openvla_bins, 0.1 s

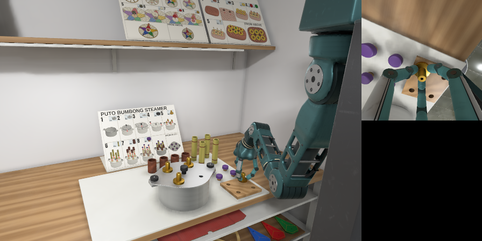R 274 243 1070, -2 96 29, 35 28 -89, 25, tips 0 -18 152, 19 11 153, -20 11 152. Base. Camera 573, 2 -96 -28

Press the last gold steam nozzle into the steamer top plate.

128 125 127 128 128 128 10 128 128 128 128 128 128 128 128 128 128 128 128
